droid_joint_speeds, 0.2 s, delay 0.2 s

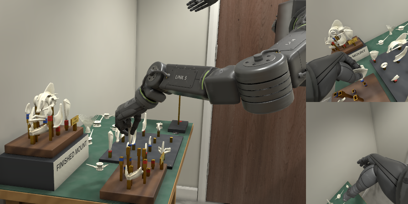R joints 43 132 -26 128 91 -37 119, 426 -404 498, 72 46 -52, 47 -88 -11, 81, tips 13 -10 103, 18 89 104, 3 90 105, -11 90 102, -24 88 86. L joints 54 60 -69 109 46 -51 65, 539 208 120, 1 -29 -96, -100 -5 0, 0, tips 13 -32 104, 20 -44 106, 6 -45 105, -9 -34 50, -18 -35 45. Torso joints 766. Base. Camera 306 1133 424, 17 -96 -22, -98 -19 3

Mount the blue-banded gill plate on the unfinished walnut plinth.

[0.00, 0.00, 0.00, 0.00, 0.00, 0.00, 0.00, 0.00, 0.000, 0.000, 0.000, 0.000, 0.000, 0.000, 0.000, 0.000, 0.000, 0.000, 0.000, 0.000, 0.000, 0.000, 0.000, 0.00, 0.00, 0.00, 0.00, 0.00, 0.00, 0.00, 1.00, 0.000, 0.000, 0.000, 0.000, 0.000, 0.000, 0.000, 0.000, 0.000, 0.000, 0.000, 0.000, 0.000, 0.000, 0.000, 0.000, 0.000, 0.000, 0.00]
